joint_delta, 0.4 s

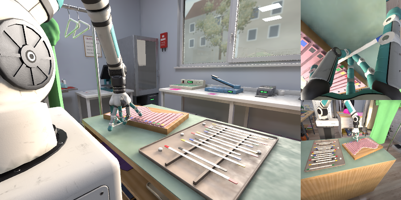R joints -47 38 101 -2 40 -58, 441 404 41, 4 1 -100, -27 96 0, 9, tips 0 -13 147, 109 -35 133, 7 10 147, -7 10 147, -106 -34 135. Torso joints 706. Base. Camera 100 -234 299, 62 75 -21, 77 -64 -2

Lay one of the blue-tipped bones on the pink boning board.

R514528450499520487491t500503498i501500500m499498499r502497499l500500500 B500500500
